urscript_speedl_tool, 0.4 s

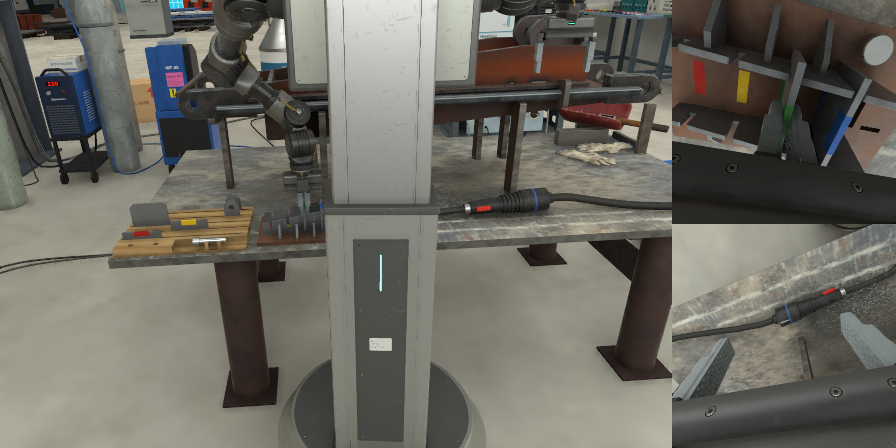R 569 215 1363, 0 100 0, -100 0 8, 110. L -116 615 1422, 0 100 0, 100 0 5, 6. Base. Camera 678, -1 42 91, 100 4 0

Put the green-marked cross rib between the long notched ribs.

speedl(in_tool([0.000, 0.000, 0.000, 0.00, 0.00, 0.00]), a=5) # right
rq_move(0) # right
speedl(in_tool([0.000, 0.000, 0.022, 0.00, 0.00, 0.00]), a=5) # left
rq_move(255) # left
set_base([0.000, 0.000, 0.000])
